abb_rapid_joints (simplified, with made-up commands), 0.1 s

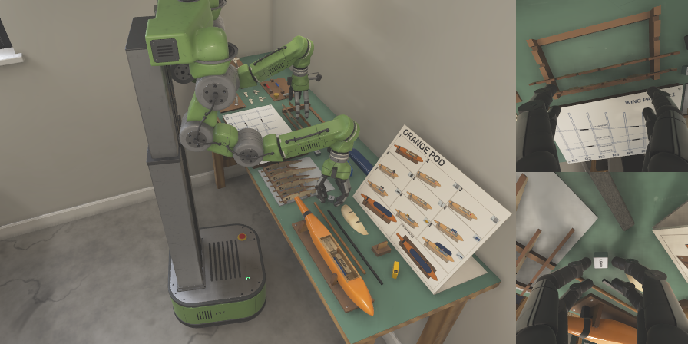R joints 5 -25 76 55 105 148 140, 432 -288 24, -14 -23 -96, 86 -51 0, 29, tips 18 -23 147, 18 22 146, -18 22 146, -18 -22 146. L joints -1 -41 96 62 70 -159 161, 418 190 103, 0 0 -100, 0 -100 0, 126, tips 18 74 147, 18 -74 147, -18 -74 147, -18 74 147. Torso joints 718. Base. Camera 68 -1234 998, 9 75 -65, 99 -14 -2
T_ROB_R: MoveAbsJ [4.9,-25.0,76.5,55.0,105.0,148.0,140.4], v10, fine, tool0;
T_ROB_R: g_MoveTo 28.9;
T_ROB_R: Set_thumb [18.4,-22.8,146.9];
T_ROB_R: Set_index [18.4,22.1,146.5];
T_ROB_R: Set_middle [-18.4,22.2,146.5];
T_ROB_R: Set_ring [-18.4,-22.2,146.5];
T_ROB_L: MoveAbsJ [-1.4,-41.0,95.9,61.9,69.8,-159.2,161.1], v10, fine, tool0;
T_ROB_L: g_MoveTo 126.1;
T_ROB_L: Set_thumb [18.4,74.0,146.6];
T_ROB_L: Set_index [18.4,-74.1,146.5];
T_ROB_L: Set_middle [-18.4,-74.1,146.5];
T_ROB_L: Set_ring [-18.4,74.1,146.5];
Set_torso [717.6];
Set_base [0.0,0.0,0.0];

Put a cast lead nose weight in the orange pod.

T_ROB_R: MoveAbsJ [4.9,-25.1,76.1,55.5,105.3,147.7,140.6], v20, fine, tool0;
T_ROB_R: g_MoveTo 29.2;
T_ROB_R: Set_thumb [18.4,-23.1,146.4];
T_ROB_R: Set_index [18.4,22.5,146.5];
T_ROB_R: Set_middle [-18.4,22.5,146.5];
T_ROB_R: Set_ring [-18.4,-22.5,146.6];
Set_base [0.1,0.0,0.0];
